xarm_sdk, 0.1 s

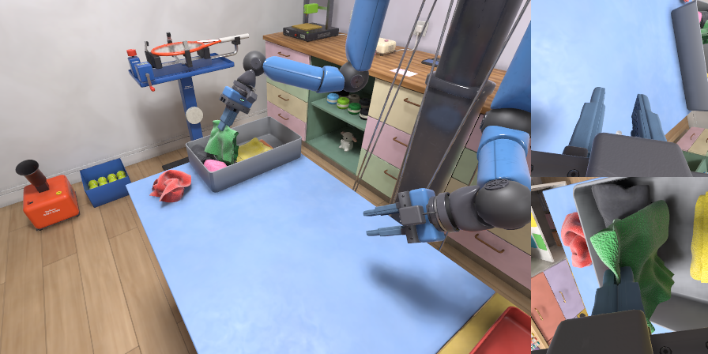R 498 -396 151, 60 -1 -80, -80 0 -60, 4. L 437 170 147, 32 -72 -61, -40 -69 60, 30. Base. Camera 850 402 607, -42 -66 -62, -83 56 -3
right.set_servo_cartesian([497.9, -396.3, 150.9, -143.1, -0.3, -90.1])
right.set_gripper_position(39)
left.set_servo_cartesian([437.2, 170.0, 147.5, 135.5, -30.5, -3.2])
left.set_gripper_position(273)
base.move(0.0, 0.0, 0.0)

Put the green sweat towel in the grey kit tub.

right.set_servo_cartesian([498.3, -396.1, 136.9, -136.8, -0.2, -90.1])
right.set_gripper_position(60)
left.set_servo_cartesian([437.2, 170.1, 147.4, 135.5, -30.5, -3.2])
